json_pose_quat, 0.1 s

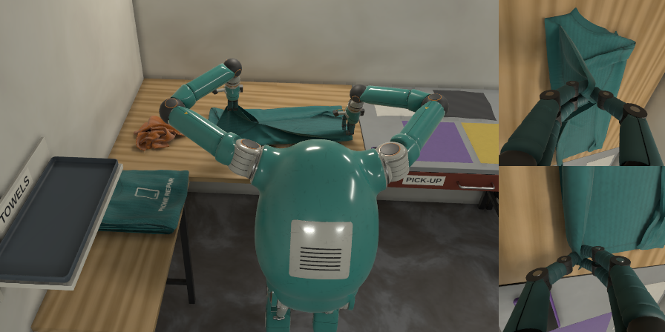R 586 -173 860, 30 4 -95, 94 15 30, 0, tips 0 -12 146, 12 5 147, -12 5 147. L 555 319 974, 31 4 -95, 94 15 31, 0, tips 0 19 144, 12 5 144, -12 4 145. Base. Camera -1173 163 2074, 77 4 -63, 5 -100 0
{"right": {"position": [0.586, -0.173, 0.860], "rotation": [0.102, 0.643, 0.750, 0.116], "gripper": 0.000, "thumb": [0.000, -0.012, 0.146], "index": [0.012, 0.005, 0.147], "middle": [-0.012, 0.005, 0.147]}, "left": {"position": [0.555, 0.319, 0.974], "rotation": [0.104, 0.642, 0.751, 0.119], "gripper": 0.000, "thumb": [0.000, 0.019, 0.144], "index": [0.012, 0.005, 0.144], "middle": [-0.012, 0.004, 0.145]}, "base": [0.000, 0.000, 0.000]}

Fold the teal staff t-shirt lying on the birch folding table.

{"right": {"position": [0.570, -0.174, 0.860], "rotation": [0.098, 0.644, 0.750, 0.117], "thumb": [0.000, 0.015, 0.131], "index": [0.012, -0.016, 0.136], "middle": [-0.012, -0.016, 0.136]}, "left": {"position": [0.539, 0.317, 0.974], "rotation": [0.104, 0.642, 0.751, 0.118], "thumb": [0.000, 0.014, 0.142], "index": [0.012, 0.008, 0.142], "middle": [-0.012, 0.009, 0.143]}, "base": [0.015, 0.001, 0.001]}
